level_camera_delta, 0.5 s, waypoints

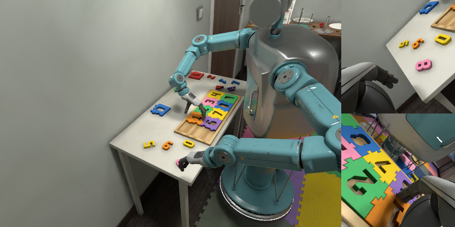R 86 734 941, -3 100 -7, 84 -2 -54, 96, tips 15 -10 124, 21 103 125, 4 103 126. L 56 662 490, 0 100 -1, 84 0 -54, 96, tips 15 12 123, 21 -106 124, 4 -106 125. Base. Camera 766, -4 61 79, 100 7 0

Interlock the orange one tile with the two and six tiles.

R500485500500500500500t500500500i500500500m500500500 L500500500 B500500500
